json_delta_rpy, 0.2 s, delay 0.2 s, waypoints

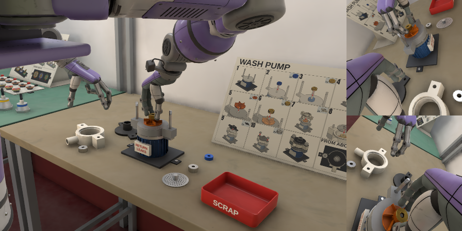R 470 1 129, 0 -1 -100, 35 94 0, 29, tips 15 25 125, 24 68 125, 6 68 125, -10 40 65. L 419 222 122, 0 0 -100, -58 82 0, 96, tips 15 10 123, 23 -104 125, 6 -104 125, -10 -40 66. Base. Camera -167 -525 416, 77 55 -33, 59 -81 3

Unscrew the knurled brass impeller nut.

{"right": {"position": {"x": -1.5, "y": 0.4, "z": -0.3}, "rotation": {"roll": 0.2, "pitch": 0.1, "yaw": -25.5}, "grip": 0.28, "thumb": {"thumb_x": 1.3, "thumb_y": -0.8, "thumb_z": 0.0}, "index": {"index_x": 0.0, "index_y": -0.7, "index_z": 0.0}, "middle": {"middle_x": 0.0, "middle_y": -0.3, "middle_z": 0.0}, "ring": {"ring_x": 0.0, "ring_y": 0.2, "ring_z": 0.9}}, "left": {"position": {"x": 0.1, "y": 0.1, "z": 0.1}, "thumb": {"thumb_x": 0.1, "thumb_y": 0.1, "thumb_z": 0.0}, "index": {"index_x": -0.1, "index_y": -0.1, "index_z": 0.2}, "middle": {"middle_x": 0.0, "middle_y": 0.3, "middle_z": 0.9}, "ring": {"ring_x": 0.0, "ring_y": 0.0, "ring_z": 0.1}}, "base": {"forward": -0.6, "left": 0.5, "turn_left": 0.0}}
